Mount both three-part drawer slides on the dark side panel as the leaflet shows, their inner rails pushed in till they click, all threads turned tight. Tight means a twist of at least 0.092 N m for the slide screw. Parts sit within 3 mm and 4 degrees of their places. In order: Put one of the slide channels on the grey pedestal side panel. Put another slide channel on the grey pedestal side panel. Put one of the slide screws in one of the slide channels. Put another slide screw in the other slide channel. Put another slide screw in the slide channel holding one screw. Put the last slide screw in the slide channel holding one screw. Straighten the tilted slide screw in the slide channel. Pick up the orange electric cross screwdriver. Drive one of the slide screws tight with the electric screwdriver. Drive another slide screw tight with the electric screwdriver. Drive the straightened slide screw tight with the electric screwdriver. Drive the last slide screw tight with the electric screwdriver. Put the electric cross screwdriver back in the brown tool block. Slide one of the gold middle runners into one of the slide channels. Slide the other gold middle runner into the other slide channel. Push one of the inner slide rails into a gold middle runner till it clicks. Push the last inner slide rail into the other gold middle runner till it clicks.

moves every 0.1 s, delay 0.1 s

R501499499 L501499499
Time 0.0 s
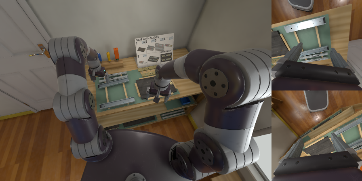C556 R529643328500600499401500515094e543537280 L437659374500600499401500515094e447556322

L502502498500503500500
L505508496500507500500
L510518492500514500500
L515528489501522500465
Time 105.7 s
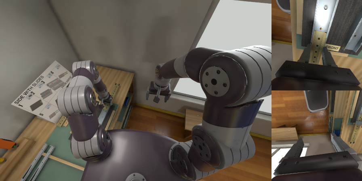C557 R529643328500600499401501516094e543537280 L441711355500600501404500528039e445587331

hold
hold
L501498500
L501493502
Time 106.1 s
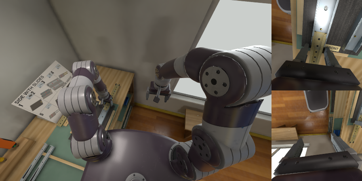C556 R529643328500600499401501516094e543537281 L441711355500600500404500528054e445588332

L502489506
L506491519
L511495534501501500500
L515497548
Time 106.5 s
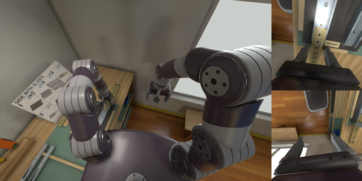C556 R529643328500600499401501516094e543537281 L443708359500600500404500528054e447586332

L518498557501500500463
L519498561504500499500
L519498563508500497500
L519497564511500496500
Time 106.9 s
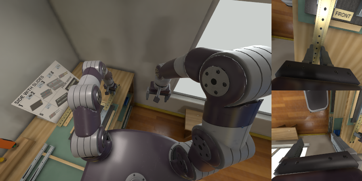C557 R529643328500600499401501516094e542537280 L450707383500600502404500529017e452595339

L519497563513500496500
L517498556513500497500
L513501545511500498500
L508509527507500498500
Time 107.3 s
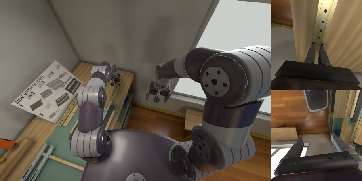C557 R529643328500600499401501516094e543536280 L458707409505598517404500528017e455608344

L503516509
L498513494
L495505483500500500500
L494499478499500501500
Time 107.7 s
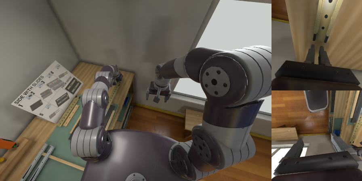C557 R529643328500600499401501516094e543536280 L459712415507597522404500528017e456617345

L493498475497500501500
L492499470494500502500
L490499465492500502500
L489499460491500503500
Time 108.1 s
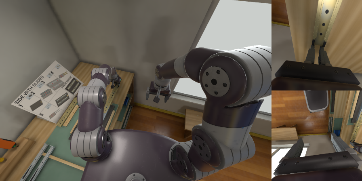C557 R529643328500600499401501516094e542536280 L456712405505598518404500528017e454608343

L488499456490500503500
L487499455491500502500
L487498455493500502500
L487499456
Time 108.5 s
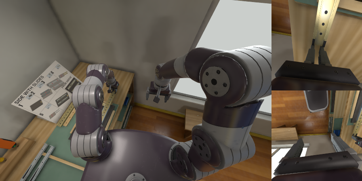C557 R529643328500600499401501516094e543537280 L451712387502600506404500528017e452600340

L488499456498500501500
L489499458498500501500
L489499462498500501500
L492500470
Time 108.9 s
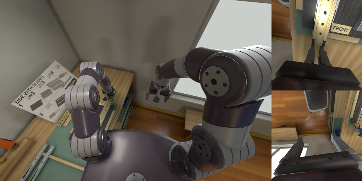C557 R529643328500600499401501516094e543537281 L446712369500600502404500528017e449592336

L495499480
L496499486499500500500
L497500487
L497499489
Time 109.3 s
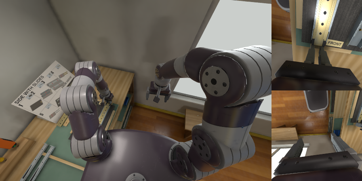C556 R529643328500600499401501516094e543537281 L443712359500600501404500529017e446589333

L497499489
L498499489
L498499490
L499499494
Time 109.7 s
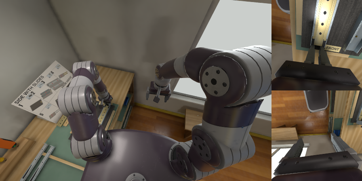C556 R529643328500600499401501516094e543537281 L441712354500600501404500528017e445588332

hold
L500500497
hold
L500500498
L501499502
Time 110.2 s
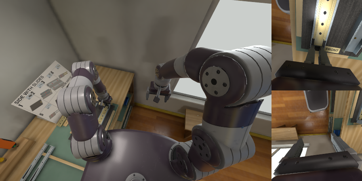C557 R529643328500600499401501516094e542537280 L441712353500600501404500528017e445588331

L503498508
L504491512
L502485510
L487484501
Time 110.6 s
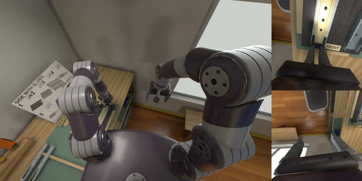C556 R530643328500600499401501516094e543537281 L442711357500600500404500528017e446588332

L468487490500500500527
L452492482
L442497477
L437499475
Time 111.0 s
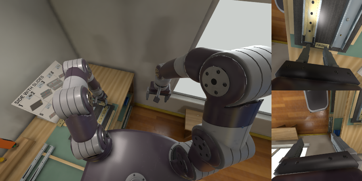C556 R529643328500600499401500516094e542537281 L429705354501600501404500529044e437583328

L436500475
L437499474
L437499474
L437499474
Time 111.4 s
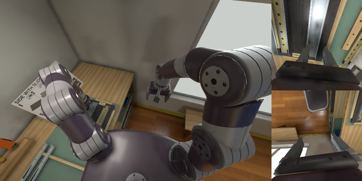C556 R530643328500600499401500516094e543537281 L403705344502600501404501529044e419584320

L437499474499500502500
L437499474
L438499475
L445499478
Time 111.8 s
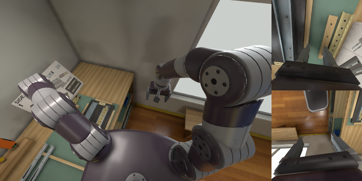C556 R530643328500600499401500516094e543537281 L375705333501600500404501529044e403588310

L455500481
L472503487
L486505493
L494503498
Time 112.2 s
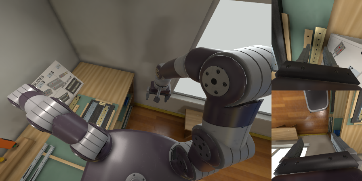C556 R530643328500600499401500516094e543537281 L357706326501600500404501529044e395595304

hold
L500499499
hold
L500500499500500500471
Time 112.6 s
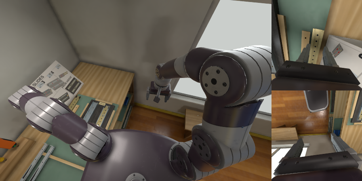C556 R530643328500600499401501516094e543537281 L355707325500600500404500529044e394596303

L498505501
L496510503
L495514503
L496515503
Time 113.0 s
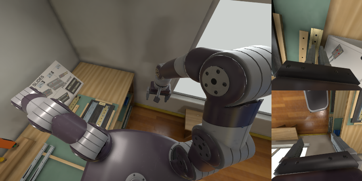C556 R530643328500600499401501516094e543537281 L353711326501600500404501529015e393600304

L498514501
L499510500
L499505500
L496500501
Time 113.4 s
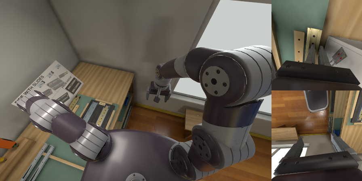C556 R530643328500600499401501516094e543537281 L352716327501600500404501529015e392606304

L495500501
L494499501
L497497500
L500494499
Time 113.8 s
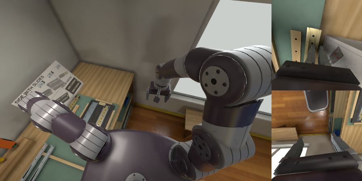C556 R530643328500600499401501516094e543537281 L349716328501600500404501529015e391608304

L502491499
L502492499
L501494499
hold
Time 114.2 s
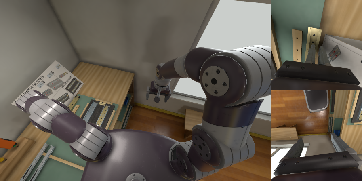C556 R530643328500600499401501516094e543537281 L350714328500600500404500529015e391606304

hold
hold
L505493498500501501529
L509487497500503501500
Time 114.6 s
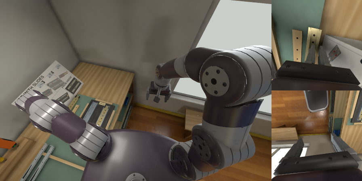C556 R530643328500600499401501516094e543537281 L350713328500600500404500529015e392605304

L510483497500503500500
L510485497500503500500
L507491498
L502497499500501499500
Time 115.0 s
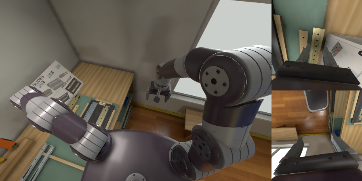C556 R530643328500600499401501516094e543537281 L354707327499600500406499533044e393598304

hold
hold
L501504499500499500504
L501511499500498500500
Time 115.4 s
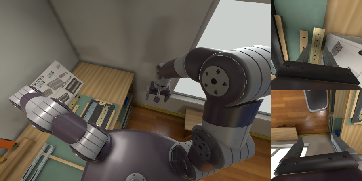C556 R530643328500600499401501516094e543537281 L354708327500600500406500533044e394597304

L500516500500498500500
L499519500500498501500
L500517499501498501500
L501512499
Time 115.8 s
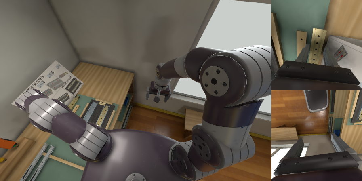C556 R530643328500600499401501516094e543537281 L354716327500600500405500530048e393604305

hold
L501500499500500500485
hold
hold
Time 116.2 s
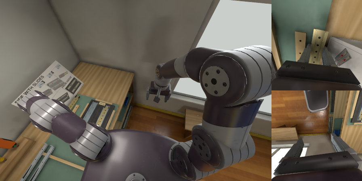C556 R530643328500600499401501516094e543537281 L353718327500600500405500530039e392606305

hold
L500498499
L500493500
L501485500
L501475499
L504468501
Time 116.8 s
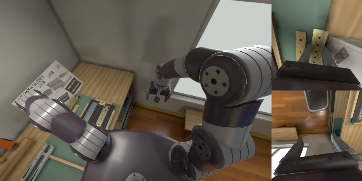C556 R530643328501600499401501516094e543537281 L354715327500600500405500530039e393604304

L515470510
L528477520500499500500
L541487530500498499500
L549495537500498499500
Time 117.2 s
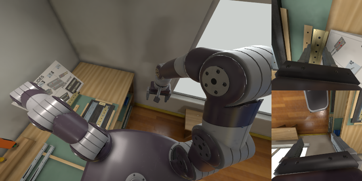C556 R530643328501600499401501516094e543537281 L359704332499600500404499529039e397592307

L553498540500498499500
L554499541501498499500
L554499541501498499500
L553499540501498499500
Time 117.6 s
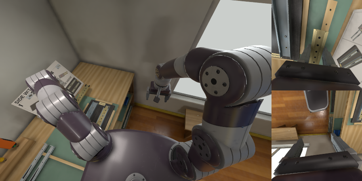C557 R530643328501600499401501516094e543537281 L381703348499600499403499525039e410588318

L553498540501498499500
L553498540501498499500
L550499537501498499500
L544502532502498499500
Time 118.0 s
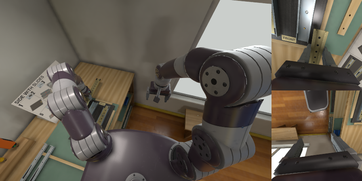C557 R530643328501600499401501516094e543537281 L403703366499600499403499522039e424589329

L532509524
L520516514501499499500
L509517506
L503514502
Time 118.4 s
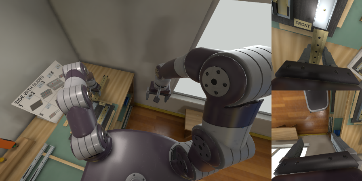C557 R529643328500600499401501516094e542537280 L417707376499600499402500520039e432595335

L501507499
hold
hold
hold
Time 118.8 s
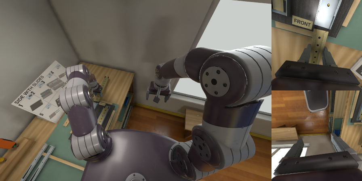C557 R530643328500600499401501516094e543536280 L418711376500600500402500520039e432598336

L500500499
L500502498501499500500
L501501497
L501499497501500500500
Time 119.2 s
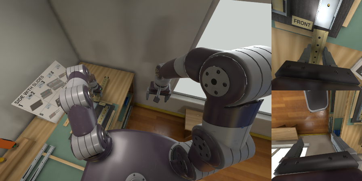C557 R530643328500600499401501516094e543537280 L418712376500600500402500519039e432599336

L500498496
L500498496501500500500
L499499497
L498499498501500500500
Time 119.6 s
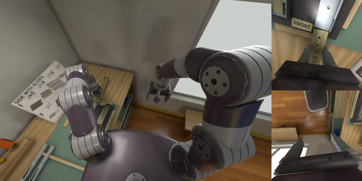C557 R530643328500600499401501516094e543537280 L418712375500600501402500519039e432598336

L498499497501501500500
L500499495501502500500
L501499493501504500500
Re501500501 L501499491500505500500e500500495
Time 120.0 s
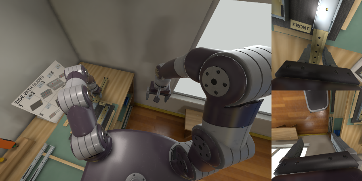C557 R530643328500600499401501516094e543537280 L417712374500600502402500520039e431598335

L501499490500504500500
L501499490500504500500
L500500490
L498499490
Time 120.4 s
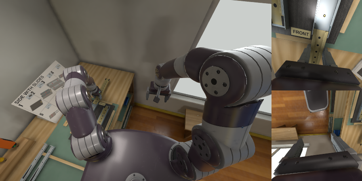C557 R530643328500600499401501516094e543536281 L417713370500600501404500527039e431597333

L498499489500500500500
L498499489
L498499490500500500500
L499499492
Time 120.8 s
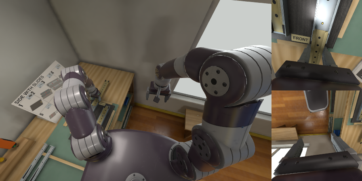C557 R530643328500600499401501516094e543537281 L416713366500600501404500528039e430595332

L500499495500500500500
hold
L501499499500500500500
hold
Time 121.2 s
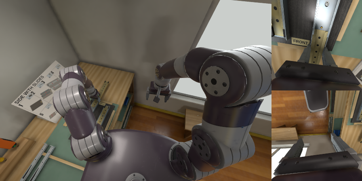C556 R530643328500600499401501516094e543537281 L415713364500600500404500528039e429595331

hold
L501499499500500500515
hold
hold
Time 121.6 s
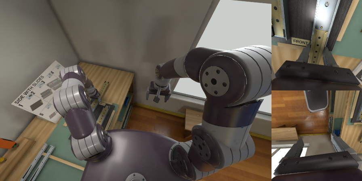C556 R530643328500600499401501516094e543537281 L416713364500600500404500528055e430595331

hold
L500498499
L500493499
L501487501501500500500
L504486512503500499500
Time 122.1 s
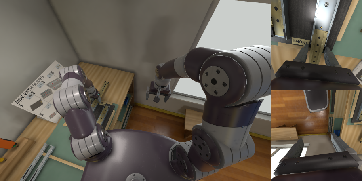C557 R530643328500600499401501516094e543537281 L415712364500600500404500528054e430594331

L509489526504501499500
L513493542506501498500
L517496555508500497463
L519497562510500497500
